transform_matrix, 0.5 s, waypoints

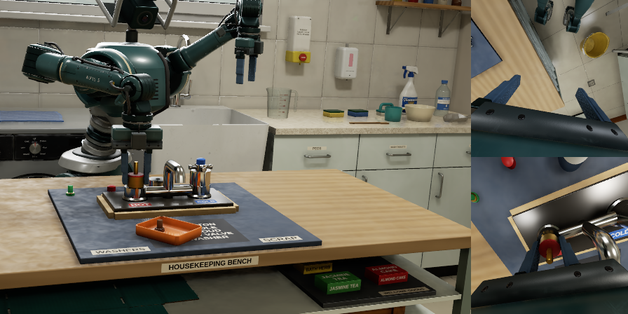R 348 -599 82, 0 1 -100, 84 55 0, 37. L 416 -8 277, 0 0 -100, 0 100 0, 110. Base. Camera 1015 -1974 458, -29 93 -20, 95 31 6
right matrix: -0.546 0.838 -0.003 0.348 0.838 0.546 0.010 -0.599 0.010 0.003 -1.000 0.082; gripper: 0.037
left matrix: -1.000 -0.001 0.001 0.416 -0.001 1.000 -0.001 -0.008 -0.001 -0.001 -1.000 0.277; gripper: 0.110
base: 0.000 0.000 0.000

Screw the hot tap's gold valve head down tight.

right matrix: 0.398 0.917 -0.006 0.349 0.918 -0.398 0.005 -0.601 0.002 -0.007 -1.000 0.082; gripper: 0.027
left matrix: -1.000 -0.002 0.001 0.417 -0.002 1.000 -0.001 -0.009 -0.001 -0.001 -1.000 0.277
